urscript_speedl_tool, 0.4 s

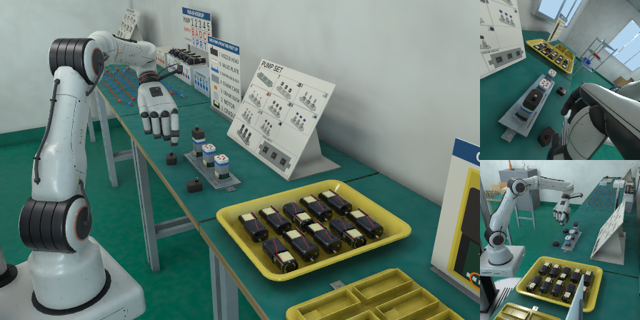R -230 515 1253, 4 100 -5, 40 -6 -92, 29, tips 23 31 156, 23 102 158, 8 62 105, -14 57 94, -30 55 85. Base. Camera 585, -1 42 91, 100 2 0

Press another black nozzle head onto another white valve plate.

speedl(in_tool([-0.027, -0.030, 0.027, 0.11, -0.06, 0.62]), a=5)
rq_move(200)
set_thumb([0.000, 0.000, 0.000])
set_index([0.000, 0.000, 0.000])
set_middle([0.000, 0.000, 0.000])
set_ring([0.000, 0.000, 0.000])
set_little([0.000, 0.000, 0.000])
set_base([0.000, 0.000, 0.000])
